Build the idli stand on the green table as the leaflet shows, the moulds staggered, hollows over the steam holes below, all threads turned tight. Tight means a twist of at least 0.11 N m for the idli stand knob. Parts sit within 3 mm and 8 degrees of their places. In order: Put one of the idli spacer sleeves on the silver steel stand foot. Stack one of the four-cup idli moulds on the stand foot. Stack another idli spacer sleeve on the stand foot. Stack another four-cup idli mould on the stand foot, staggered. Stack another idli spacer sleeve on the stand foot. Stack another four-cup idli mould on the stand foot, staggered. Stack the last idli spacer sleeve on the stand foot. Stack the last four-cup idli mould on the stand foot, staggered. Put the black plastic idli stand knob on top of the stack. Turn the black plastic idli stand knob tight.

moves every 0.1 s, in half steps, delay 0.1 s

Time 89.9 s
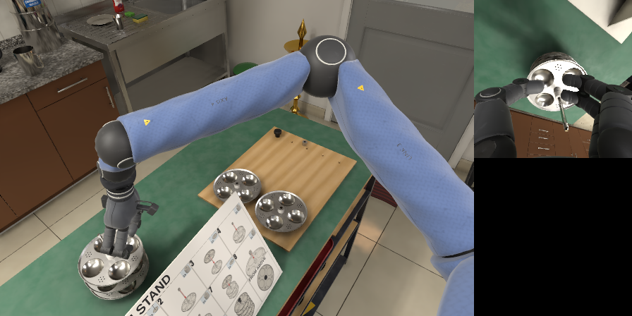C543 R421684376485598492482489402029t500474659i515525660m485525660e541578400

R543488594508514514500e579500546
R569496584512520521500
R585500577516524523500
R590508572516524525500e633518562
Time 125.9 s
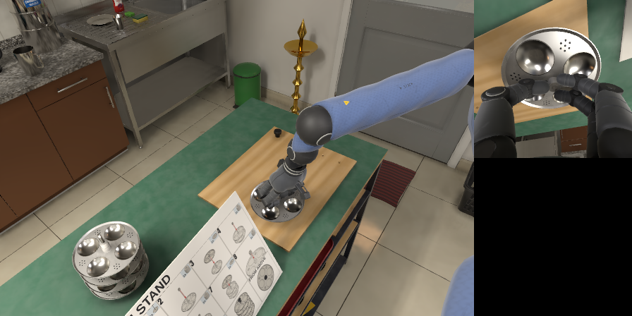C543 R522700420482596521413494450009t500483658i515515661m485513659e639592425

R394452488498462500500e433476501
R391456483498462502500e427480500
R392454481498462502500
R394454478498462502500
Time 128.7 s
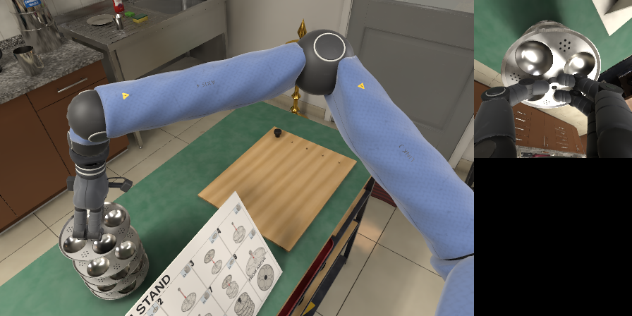C543 R405665372476596486511488401009t500483659i515515661m485513660e537573393

R501498496
hold
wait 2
R505504497498502502500
R507512497495502503500t500513493i500483488
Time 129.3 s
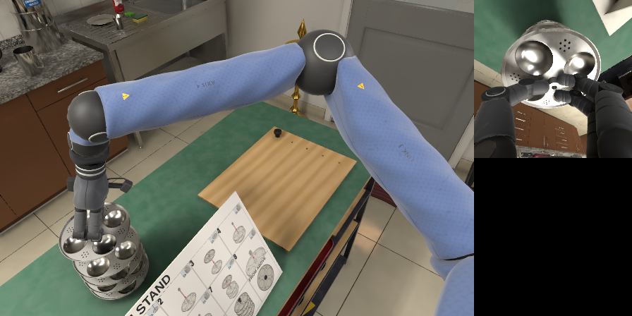C543 R405666372476596486511488401009t500483659i515515661m485513660e537573394

R504512499
R498508498
hold
R497500495
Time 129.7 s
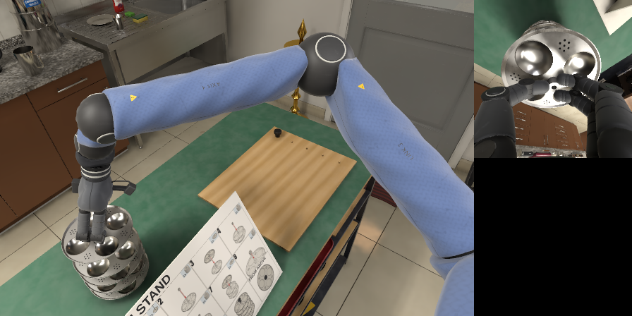C543 R406668372474595484510486401009t500482659i515515661m485512660e539576397

R496500497
R496502497
R498504498
R501508496
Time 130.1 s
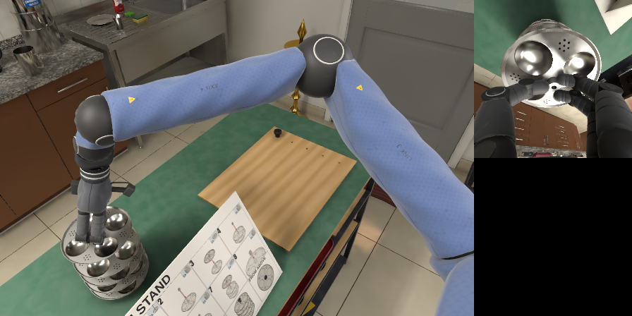C543 R405669372474595484510486401009t500482659i515515661m485512660e538577396

hold
hold
R500496498
hold
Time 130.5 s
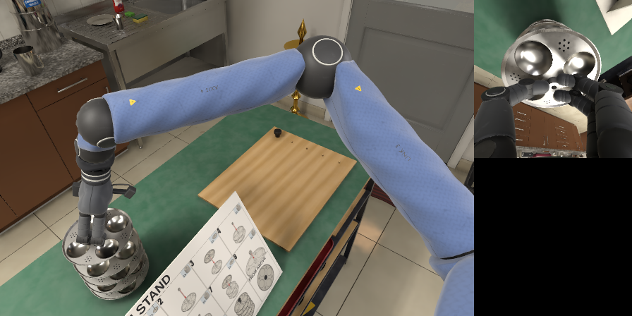C543 R405671372474595484510486401009t500482659i515515661m485512660e538578397

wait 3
R500496498
Ri500483488m500492497
hold
hold
R499510496
R499524496
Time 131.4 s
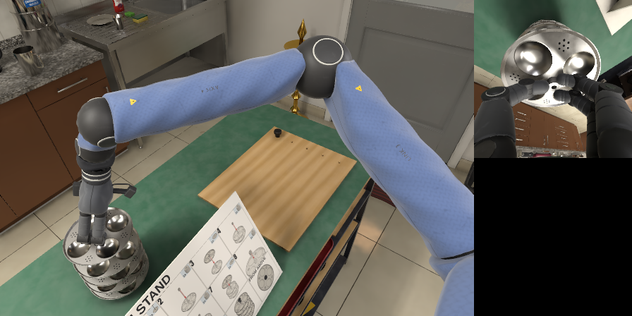C543 R405671372474595484510486401009t500482659i515515660m485512660e538578397

R500530498
R500524498
R501514496
hold
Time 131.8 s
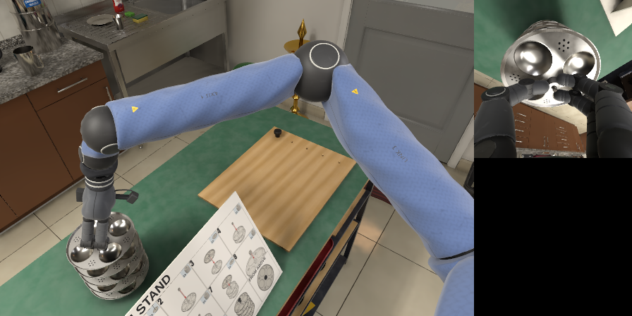C543 R405676372474595484510486401009t500482659i515515660m485512660e537581399

hold
Rt500512493i500486490m500494496
R498500498t500505497i500494496m500497498
Rt500499500i500501500m500501500
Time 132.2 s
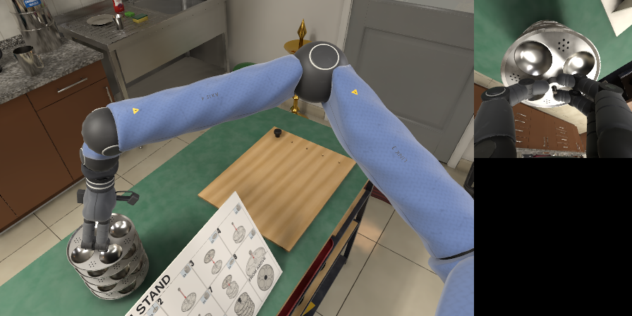C543 R405677372474595484510486401009t500482659i515515660m485512660e538581399

Rt500498500i500502500m500502500
Rt500496500i500503500m500503500
Rt500495500i500505500m500504500
Rt500492500i500509500m500512500
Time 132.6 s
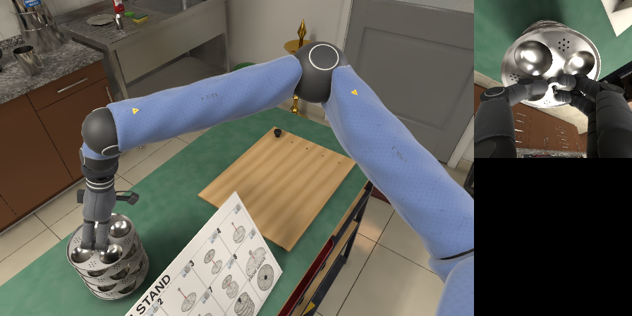C543 R405677372474595484510486401013t500480659i515516660m485514660e537581399

Rt500495500i500507500
Rm500507500
hold
hold
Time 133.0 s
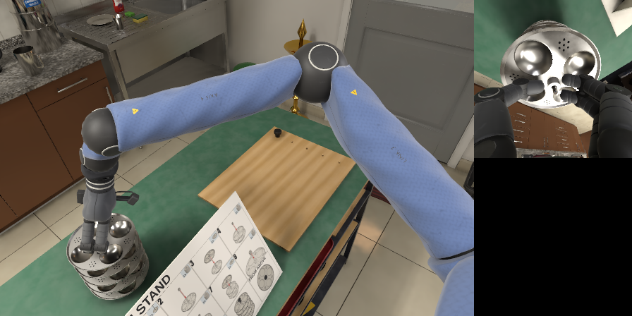C543 R405677372474595484510486401029t500473659i515524660m485525660e537581399

hold
hold
Rt500501500
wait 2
R529482499t500494500i500506500m500506500e523486508
R558468505t500493500i500507500m500507500e553474520
R584460520502502502500
R591470536501504504500
